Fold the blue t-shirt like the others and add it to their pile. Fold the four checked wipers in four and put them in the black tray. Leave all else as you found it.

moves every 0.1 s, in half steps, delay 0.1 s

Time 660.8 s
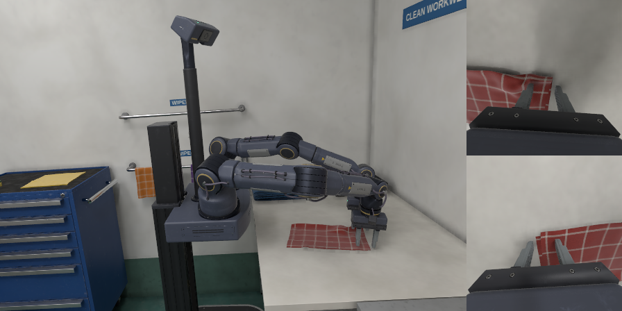C512 R612653515495599510403493524044e550572471 L620653548492599493597506475044e554565570

hold
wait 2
R497500503 L497500503
R497502503 L497502503
R499504502 L496504501
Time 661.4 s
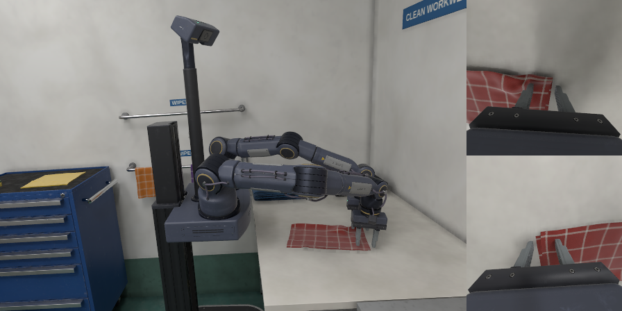C512 R612653516495599510403493524044e550572471 L620653548492599493597506475044e554565570

R499506502 L498504500
R497506503 L499504502
R497504503 L497506503
R499504502 L496506501
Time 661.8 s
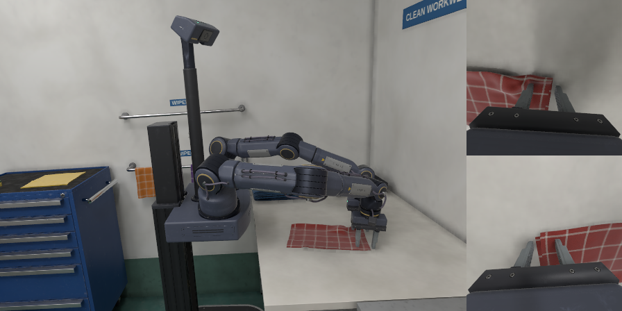C512 R612655516495599510403493524044e550573472 L620654548492599493597506475044e554566570

R499506502 L496506501
L496506501
hold
R497506503500500502494 L496506501498500500492
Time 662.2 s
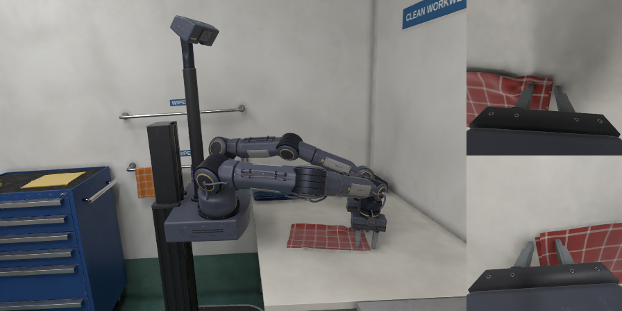C512 R612655516496599510403494524043e550573472 L620655548493600493597506475044e554566570

R495506503 L492506502
R492506502500500502488 L490506502500500502487
R488504503 L488504503
R486504503500500502481 L487504505500500502492
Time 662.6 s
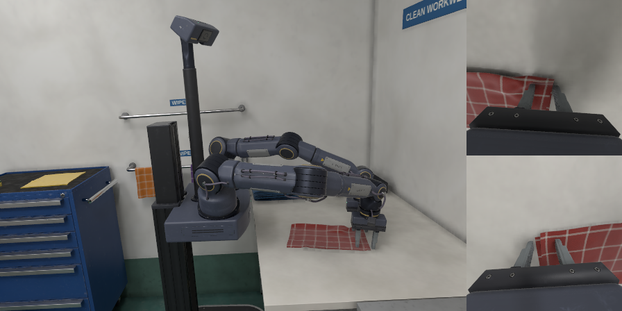C512 R612655516496599510403494524039e550572471 L620655548493600493597505475031e553565569

R485504506 L485504506
R489504505500500502493 L487504505500500502494
R490504502 L489504505
R492504502500500500494 L491504504500500500495
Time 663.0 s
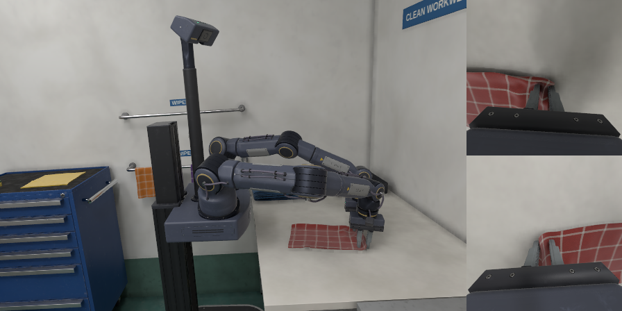C512 R610655517495599510403493524018e550572471 L618655548492599493597506475017e552563568

R490504502 L491504504
R490504502500500500496 L491504504498500500496
R490504502 L491504504
R490504502 L491506504
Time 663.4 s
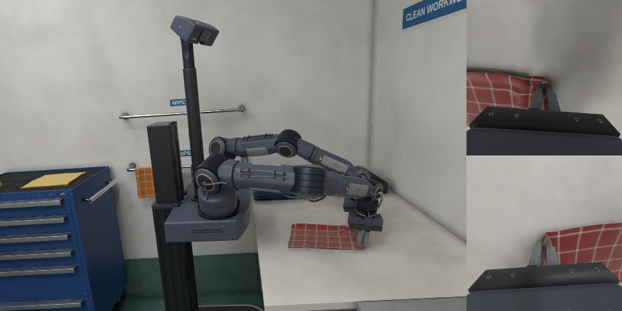C512 R609655517495599510403493524007e549572470 L616655549493599493597505475008e552562568

R490504502 L491504504
R492504502 L491504504
hold
hold
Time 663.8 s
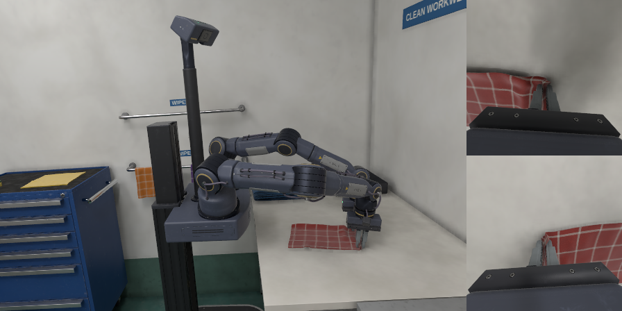C512 R608655517495599510403493524007e549571470 L615655549493599493597505475008e551561567

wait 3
R494502501 L497502503500500502500
R495500503 L497498503
R495498503500500498495 L496496501
R495496503 L496494501502500500500
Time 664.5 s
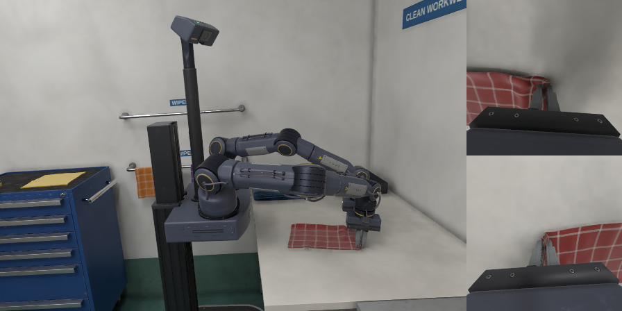C512 R608655517495599510403493524007e549571469 L615655549492599493597506475007e551561567

L498494500502500500495
R497494503 L499494502
R493482504499500496500 L495482503499500496500
R489468505498500490500 L489468505496500491500
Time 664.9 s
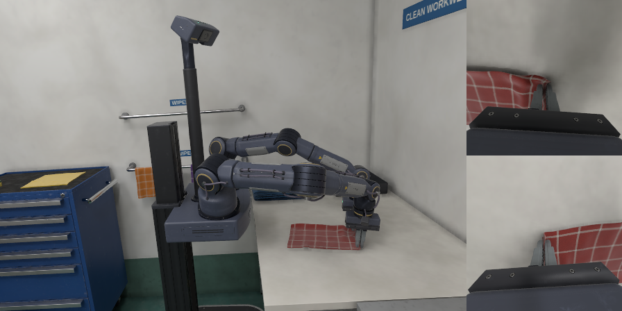C512 R607654517496599510403494524003e548569468 L615654549492599494597507475005e550559566

R486462503497500488500 L485460504497500488500
R486462503498500490500 L485462506498498490500
R485462504498502490500 L485462506498498490500
R485462506498502490500 L485464506498500490500
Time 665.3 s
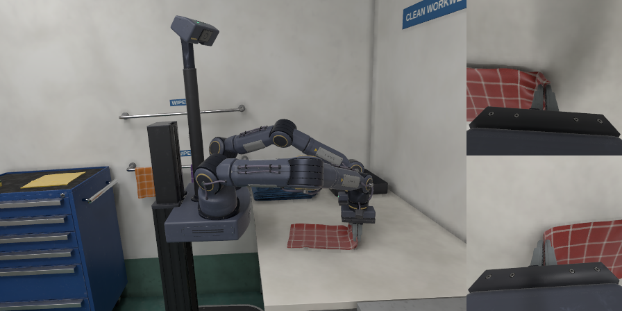C512 R604646518504600508403502524003e545561465 L612646549499600491597499476004e544547564

R483464506498500492500e487476489 L483462504498500490500
R485466506498500492500e487480489 L485466506498500492500
R488478503 L489478505
L495492503500500498500
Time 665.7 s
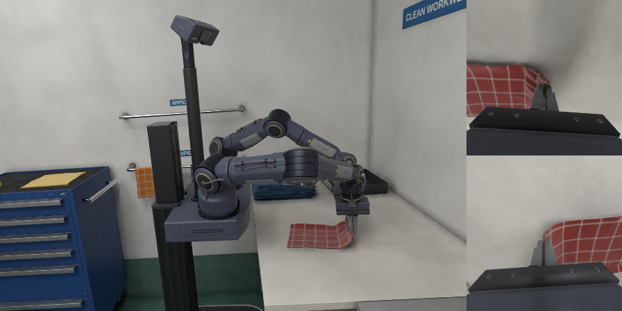C512 R601639519510599507403508525003e542556463 L609639550505599490597492476004e540539563

hold
hold
R499498502
hold
R493484504499500496500 L492486502499498496500
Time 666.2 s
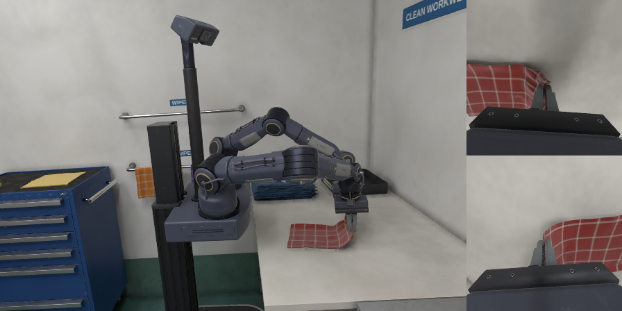C512 R601639519510599507403508525003e542556463 L609639550506599490597492476004e539538563

R483460504498500492500 L483462504498498492500
R475442506497502488500 L474442505498500490500
R475436506497502488500 L473436507497500488500
R479436507498500490500e476460494 L477438508497498488500
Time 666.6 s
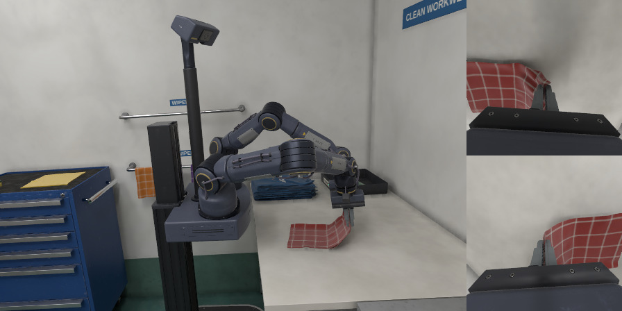C512 R598630519516599505404514525003e537547461 L606630550511599488596486477004e532528563

R482436509498500490500e476462496 L482438509498498490500
R482436509498502490500e477460498 L483436506498498490500
R484434508497502488500e475456500 L484432508497498488500
R484434508497500488500e474458503 L484434510497500488500
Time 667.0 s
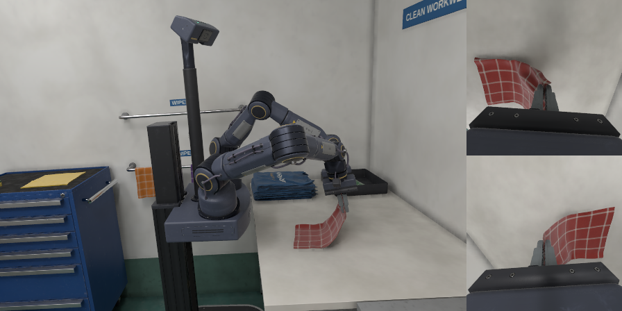C512 R594616521523597503406522526003e532537461 L602617552519597486595478479004e522517565

R486432510497500488500e475458506 L486434510497500488500
R488434511497502488500e475460508 L488434511497498488500
R491434513497502488500e478462510 L491434513499498488500
R494436516497500488500e481466513 L494436516499500490500
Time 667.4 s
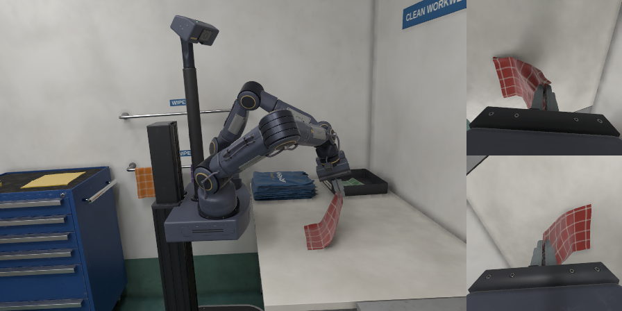C512 R592604522531595501408529526003e527530461 L600604553527595485593471480004e515511568

R501438518498500490500e487470516 L501436518498500490500
R507440527498502490500e497476519 L506442525497498488500
R513440534497502488500e504480524 L511442534499498488500
R515442542497500488500 L515442542499500488500e489476536
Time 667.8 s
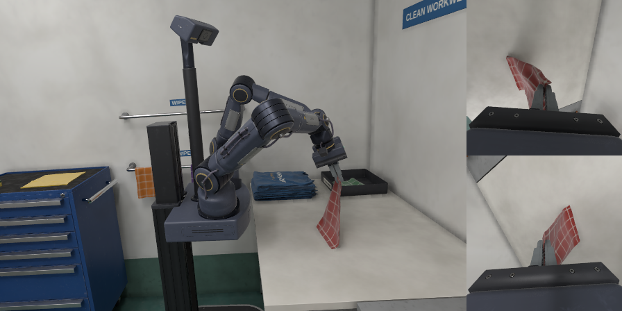C512 R592589527539592499411538526003e524523466 L600590558535592484591462481004e507504574

R518444545499500488500 L520444546499500488500
R521450550499502488500 L523452548497498488500
R523460548499502488500 L521460548498498490500e498490517
R523466550499502490500 L521466550499500490500e502496510
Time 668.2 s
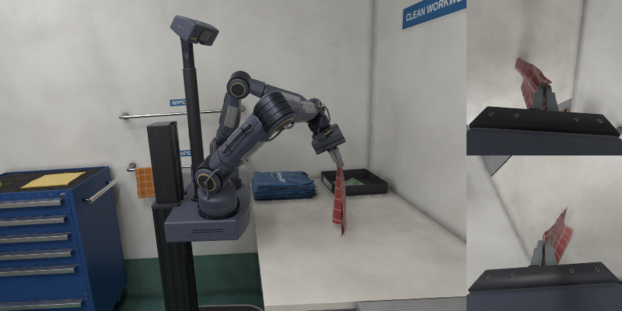C512 R596579535546589498414544526003e527520471 L604580566542589483588456482004e506500580

R523470548500502492500 L523468548500500492500
R521472548498502492500 L523472548500500492500
R524472552500502492500 L526472551500502492500
R524474554500502492500e532508545 L526474553500500492500
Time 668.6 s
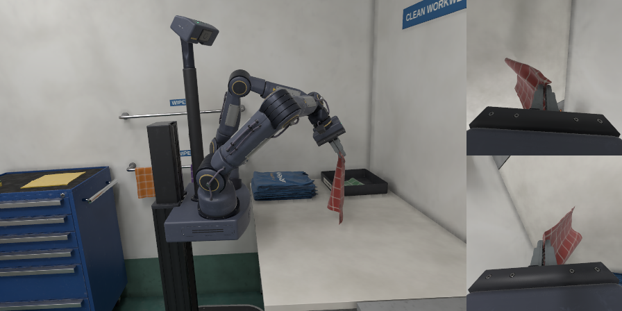C512 R602572547551586497418550527003e534519482 L610572578548586483584450482004e507498585

R526476553500502492500 L526476553498500492500
R528478553498502492500 L528476553498500492500
R529478555498502492500 L531478556500502494500
R529480557500502492500 L531480556500502494500
